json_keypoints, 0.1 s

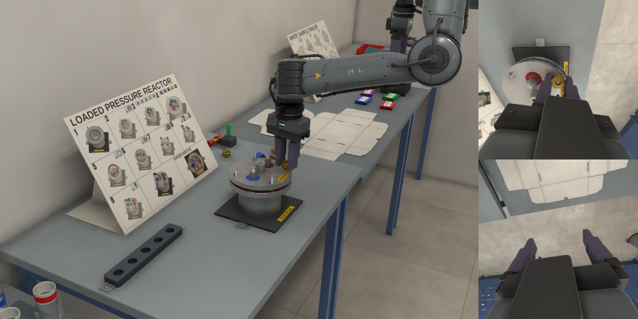R 200 -269 1099, 0 0 -100, 0 -100 0, 94. L 318 331 948, 0 0 -100, -97 23 0, 27. Base. Camera -117 1421 1510, 42 -80 -43, -88 -47 1
{"right": {"points": [199.8, -269.2, 1218.9, 199.7, -212.0, 1099.0, 199.7, -326.0, 1098.9]}, "left": {"points": [318.5, 331.0, 1068.0, 295.6, 336.1, 948.0, 341.1, 325.5, 947.9]}, "base": [0.0, 0.0, 0.000]}

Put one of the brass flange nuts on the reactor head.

{"right": {"points": [200.4, -269.7, 1219.4, 200.4, -212.7, 1099.4, 200.4, -326.7, 1099.4]}, "left": {"points": [318.9, 330.3, 1065.1, 311.6, 336.9, 945.1, 326.8, 323.8, 945.1]}, "base": [0.1, -0.1, 0.000]}
